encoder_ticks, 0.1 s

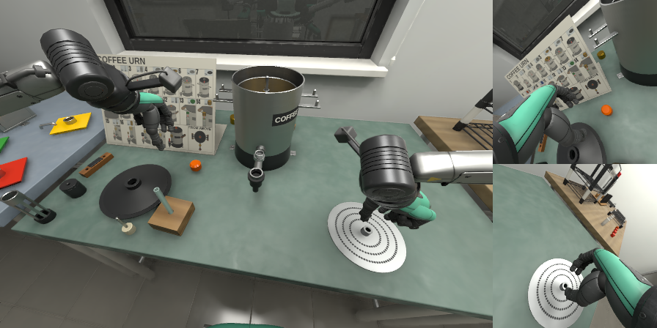R joints 133 58 -125 137 -106 107 -28, 403 -269 813, 0 -4 -100, 22 -98 4, 34, tips 15 22 124, 24 71 125, 7 72 125, -10 40 66, -21 39 59. L joints 102 65 -76 121 59 -82 62, 554 222 902, 3 2 -100, -99 -12 -3, 54, tips 15 -12 124, 24 -81 125, 6 -81 125, -10 -40 66, -21 -39 60. Torso joints 135. Base. Head 2 30. Camera 209 3 1168, 69 3 -72, 3 -100 -1
3562,2709,630,3604,838,3267,1724,34,15,22,124,24,71,125,7,72,125,-10,40,66,-21,39,59,3211,2785,1184,3423,2724,1112,2755,54,15,-12,124,24,-81,125,6,-81,125,-10,-40,66,-21,-39,60,135,0,0,2048,2071,2394

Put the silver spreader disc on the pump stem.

3524,2703,613,3598,832,3260,1784,34,15,23,124,24,71,125,7,72,125,-10,40,66,-21,39,59,3211,2785,1184,3423,2724,1111,2755,54,15,-12,124,24,-81,125,6,-81,125,-10,-40,66,-21,-39,59,135,0,0,2048,2071,2394
